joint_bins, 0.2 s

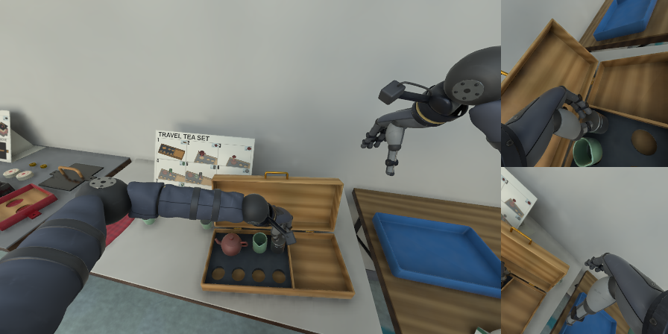R joints 83 54 -47 107 -112 101 -139, 541 -284 389, 0 0 -100, 100 0 0, 96, tips 15 -12 123, 21 106 124, 4 106 125, -13 107 122, -28 104 102. L joints 82 18 -102 98 52 -49 51, 512 -71 90, 0 0 -100, -71 71 0, 11, tips 15 -34 124, 24 -60 125, 6 -60 125, -10 -40 66, -22 -39 59. Torso joints 707. Base. Camera 138 4 635, 81 4 -59, 5 -100 0

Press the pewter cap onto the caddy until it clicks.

128 128 128 128 128 128 128 255 128 128 128 128 128 128 128 128 128 128 128 128 128 128 128 126 128 127 127 126 129 128 31 128 128 128 128 128 128 128 128 128 128 128 128 128 128 128 128 128 128 128
